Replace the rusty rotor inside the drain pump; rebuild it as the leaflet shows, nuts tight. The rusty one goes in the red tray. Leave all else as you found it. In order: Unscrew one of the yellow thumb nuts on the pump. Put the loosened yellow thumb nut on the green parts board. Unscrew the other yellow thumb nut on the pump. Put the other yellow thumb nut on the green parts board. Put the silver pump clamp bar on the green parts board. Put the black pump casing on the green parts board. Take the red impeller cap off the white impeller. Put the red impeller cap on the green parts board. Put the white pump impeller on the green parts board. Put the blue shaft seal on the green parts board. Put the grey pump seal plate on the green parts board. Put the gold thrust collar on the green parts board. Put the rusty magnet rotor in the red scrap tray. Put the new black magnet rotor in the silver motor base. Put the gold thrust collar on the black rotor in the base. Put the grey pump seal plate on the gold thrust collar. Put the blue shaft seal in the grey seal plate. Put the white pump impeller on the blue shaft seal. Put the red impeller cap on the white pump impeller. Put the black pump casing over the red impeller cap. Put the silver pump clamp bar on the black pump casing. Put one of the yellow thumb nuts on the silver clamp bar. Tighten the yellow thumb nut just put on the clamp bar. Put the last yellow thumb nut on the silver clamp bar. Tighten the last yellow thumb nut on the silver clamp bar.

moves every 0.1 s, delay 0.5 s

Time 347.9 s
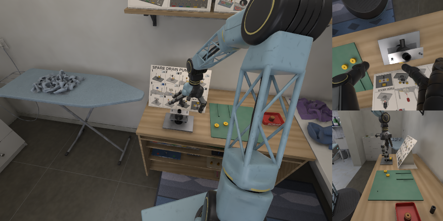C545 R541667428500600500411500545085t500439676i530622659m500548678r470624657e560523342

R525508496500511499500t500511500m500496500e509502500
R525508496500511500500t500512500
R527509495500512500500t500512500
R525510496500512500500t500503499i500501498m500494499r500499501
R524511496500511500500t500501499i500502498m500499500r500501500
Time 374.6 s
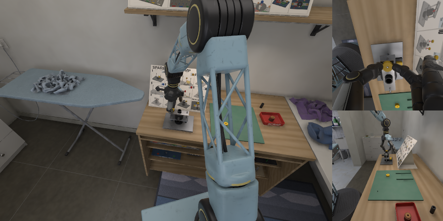C545 R511675433500600500534500594022t500476675i530603674m500521677r470599675e530528350

hold
hold
hold
hold
hold
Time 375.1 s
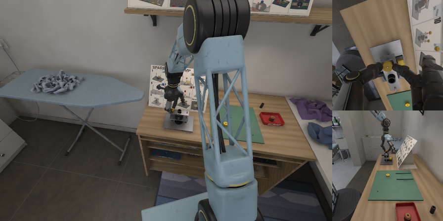C545 R512675433500600500549500587022t500476675i530602674m500522677r470598676e528528349

hold
R501498500500504500500
R501498500500507500500
R500499500500508500500
R500499500500508500500
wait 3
R502499499500504500500
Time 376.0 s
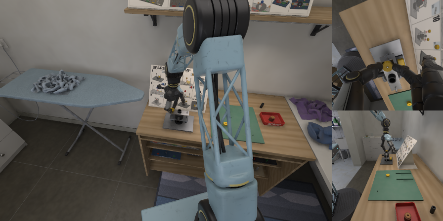C545 R512675433500600500553500585023t500476675i530602674m500522677r470598676e527528349

R502499499499506500500
R502499499499506499500
R502499498500505499500
hold
R503499498500502500500
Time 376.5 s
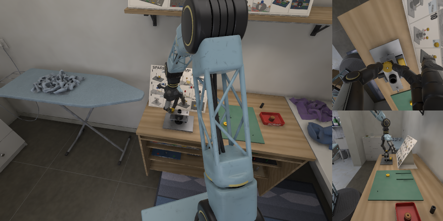C545 R511675433500600500557500582022t500476675i530602674m500521677r470598676e527528349

hold
hold
R503499498499503500500
R503499498499505500500
R503499498500506500500
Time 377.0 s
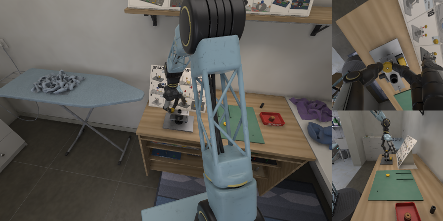C545 R511675433500600501563500578022t500476675i530602674m500521677r470598676e526528349

R502499498500506500500
hold
hold
Rt500521491i500505497m500468485
Rt500507498i500502499m500488497
Rt500499500i500501500m500500501
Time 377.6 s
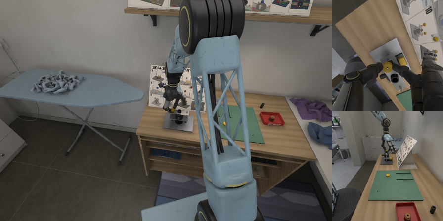C545 R511675433499600501567500574022t500476675i530602674m500522677r470598676e525528348

Rm500500499
Rm500500499
R501500499t500500499i500498501m500500499
Rt500497500i500503499m500503500r500505497
Rt500494500i500510494m500506500r500512493
Rt500494500i500516489r500518488
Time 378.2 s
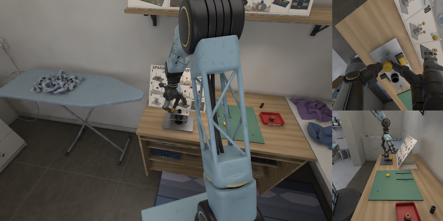C545 R511675433499600501568500573025t500475676i530603673m500523678r470598676e525528348

Rt500497500i500511492m500503500r500515490
R500499500i500506495r500514490
R500493500i500506495r500510492
R500487500i500509493
R501480500500498500500
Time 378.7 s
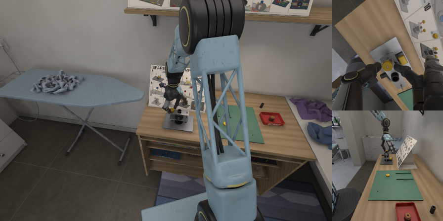C545 R512675433500600500569500573034t500470676i530608671m500528678r470606671e525528348

R504478500500496500500r500502498
R514484499500490500500
R525492497499485500500i500502498
R532500497499482500500
R534503497500481500500
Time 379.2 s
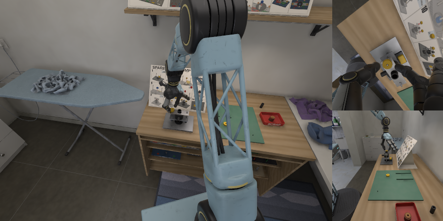C545 R512671433500600500569500573038t500468676i530622659m500529678r470623658e525526347

R533505496500481500500
R533505496500482500500
R533506497500482500500
R533507497500482500500e524501502
R532508496500482500500
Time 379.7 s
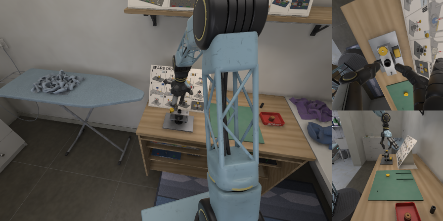C545 R522666432500600500549500587038t500468676i530623659m500529678r470625657e532523343

R532507497500482500500
R531507497500481500500
R531508497500481500500
R532508497500482500500
R531508497500482500500
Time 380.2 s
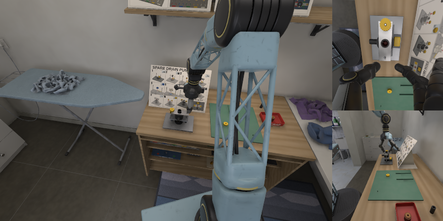C545 R540669430500600500516500599038t500468676i530623659m500529678r470625657e544523344

R531508496500482500500
R531509497500482500500
R531508497500482499500
R531509497500481500500
R531509497500481500500
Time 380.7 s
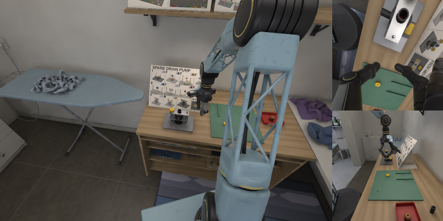C545 R557673429500600500481500598038t500468676i530623659m500529678r470625657e555524345

R532509497500482500500
R531509497500482500500
R531511496500482500500
R532512497500482500500
R531512497501482500500
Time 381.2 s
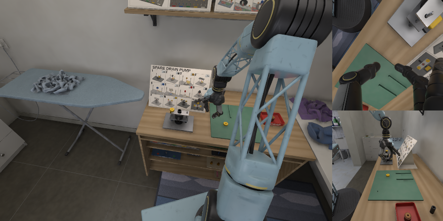C545 R574678427500600500448500586038t500468676i530623659m500529678r470625657e567526346

R529513497501482500500
R526514497500484500500
R518513498500487500500
R510511499500491500500
R504505500
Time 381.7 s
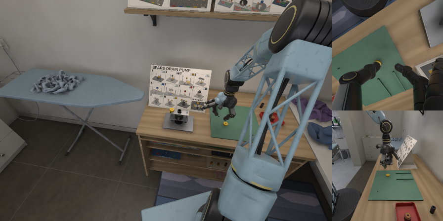C545 R591683425500600500422500563038t500468676i530623659m500529678r470625657e580531346

R501502500500499499500
hold
hold
R500505500
R500512500
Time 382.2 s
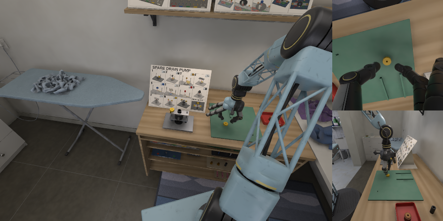C545 R601690424499600500409500542038t500468676i530623659m500529678r470625657e590536347

R500516500
R500517500
R500514500
R500510500
R500504500
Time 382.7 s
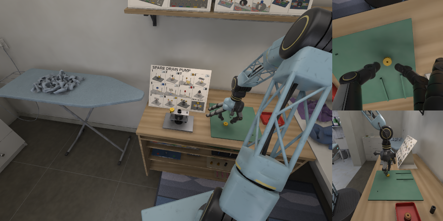C545 R601692424500600500409500542038t500468676i530623659m500529678r470625657e590536348

hold
hold
hold
Rt500501500i500502498m500499500
Rt500505500m500495500
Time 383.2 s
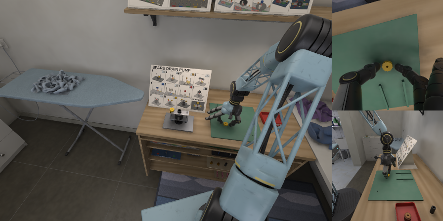C545 R601699424500600499409500542038t500468676i530623659m500529678r470625657e592540352

Rt500508500m500492500
Rt500504500m500495500
Rt500504500m500495500
Rt500502500m500496499
Rt500507498i500499500m500488496r500495505
Rt500512496i500496503m500481493r500493506
Rt500514495i500493506m500479492r500493506
Rt500515495i500494504m500479492r500490508
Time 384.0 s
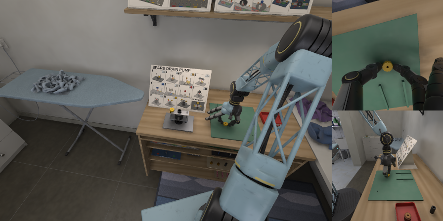C545 R601699424500600500409500542027t500474676i530622660m500524678r470625657e592540352

Ri500495503r500493505
R500497500i500496503r500495503
R500493500i500492505
R500489500
R500486500i500497502r500503498
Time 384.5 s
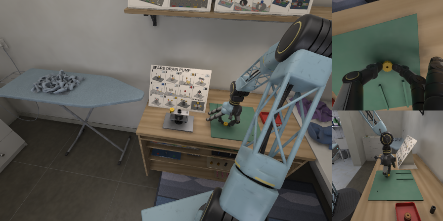C545 R601699424500600500409500542023t500475676i530615666m500521677r470617664e592540352

R500487500i500497501
R500490499
R500494500
Ri500496502
Ri500495503
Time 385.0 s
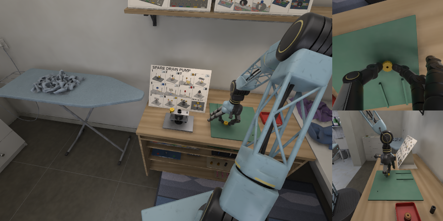C545 R601696424500600500409500542023t500475675i530605672m500522677r470603673e591539351

hold
hold
hold
hold
R500501500
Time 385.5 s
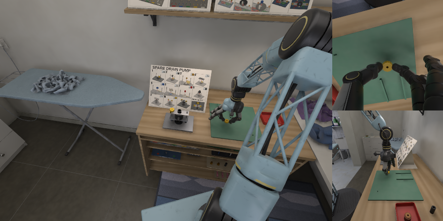C545 R601692424500600500409500542023t500475675i530601673m500522677r470604673e590537348

hold
R500500500
hold
hold
R497495500
R492489500500502500500
